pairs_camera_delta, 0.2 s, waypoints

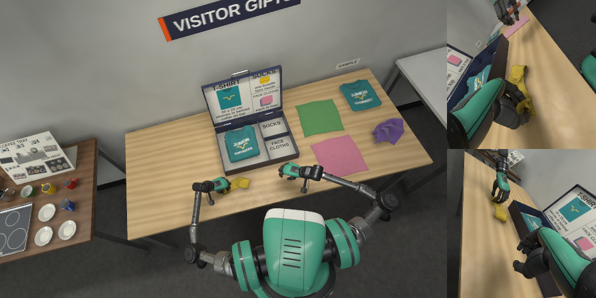R 343 154 1418, -2 38 93, -88 -44 16, 23, tips 15 28 124, 21 66 125, 4 66 126, -13 66 122, -28 68 109. L 8 247 1530, 20 43 88, -87 49 -4, 23, tips 15 -27 125, 21 -64 126, 4 -66 125, -13 -65 122, -28 -68 109. Base. Camera 2270, -16 -46 -87

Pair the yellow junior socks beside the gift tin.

R: position x=+0 y=+0 z=+0 rotation rx=-0.1 ry=+0.0 rz=-0.1 thumb thumb_x=+0 thumb_y=+0 thumb_z=+0 index index_x=+0 index_y=+1 index_z=+0 middle middle_x=+0 middle_y=+1 middle_z=+0 ring ring_x=+0 ring_y=+0 ring_z=+0 little little_x=+0 little_y=+0 little_z=+0 | L: position x=+3 y=-1 z=+1 grip=-10 thumb thumb_x=+0 thumb_y=-5 thumb_z=+0 index index_x=+0 index_y=+7 index_z=+0 middle middle_x=+0 middle_y=+5 middle_z=+0 ring ring_x=+0 ring_y=+6 ring_z=+0 little little_x=+1 little_y=+6 little_z=+0 | base forward=+0 left=+0 turn_left=+0.0
